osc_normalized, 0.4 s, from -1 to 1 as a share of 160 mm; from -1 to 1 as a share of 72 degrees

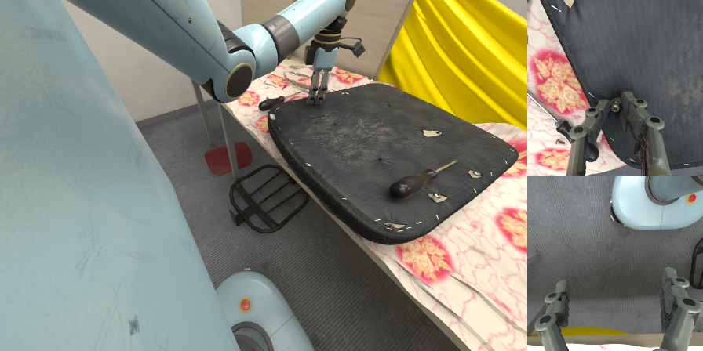R 217 -242 744, 0 0 -100, 0 100 0, 104. L 545 425 819, 0 0 -100, -52 -85 0, 17. Camera 116 63 1104, 35 52 -78, 83 -55 0

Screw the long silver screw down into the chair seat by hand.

[0.000, 0.000, 0.000, 0.000, 0.000, 0.000, -1.00, 0.001, -0.004, 0.002, -0.001, 0.001, -0.154, 0.85]
